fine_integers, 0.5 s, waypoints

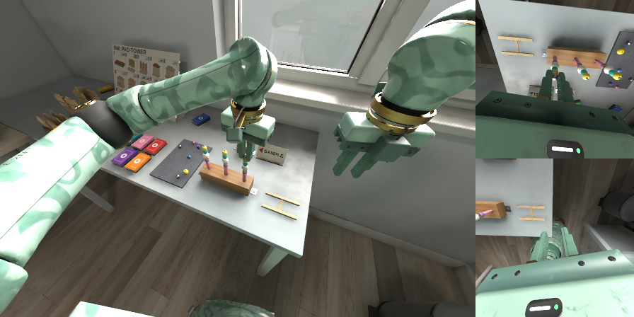R 440 -188 212, 0 1 -100, 0 -100 -1, 26. L 496 31 167, 0 -1 -100, 40 92 0, 11. Base. Camera 206 11 475, 66 9 -74, 14 -99 0
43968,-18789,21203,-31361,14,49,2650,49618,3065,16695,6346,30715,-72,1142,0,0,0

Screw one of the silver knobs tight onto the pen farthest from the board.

43959,-18777,21208,-31363,15,48,2650,49597,3094,16655,20775,23437,-18,760,-1,4,2
